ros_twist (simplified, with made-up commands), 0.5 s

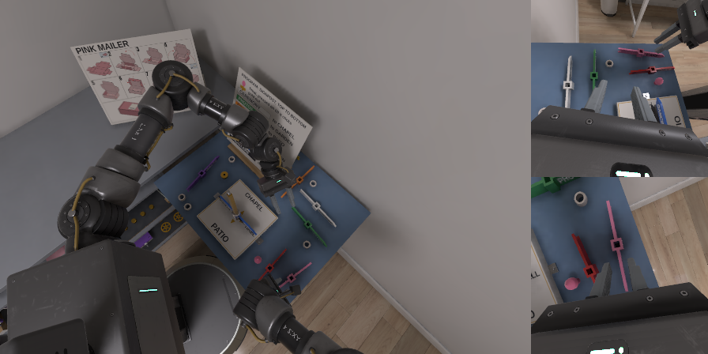R 420 -36 63, 41 9 -91, 22 -98 0, 29. L 521 187 156, 6 -70 -71, -100 -8 0, 44. Base. Camera 362 4 961, 16 35 -92, 93 -38 2

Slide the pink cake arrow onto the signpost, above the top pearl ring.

right_twist: {linear: {x: -0.001, y: 0.000, z: -0.023}, angular: {x: 0.00, y: 0.00, z: 0.00}}
right_gripper: {position: 0.029}
left_twist: {linear: {x: 0.000, y: 0.000, z: 0.000}, angular: {x: 0.00, y: 0.00, z: 0.00}}
left_gripper: {position: 0.044}
cmd_vel: {linear: {x: 0.000, y: 0.000}, angular: {z: 0.000}}
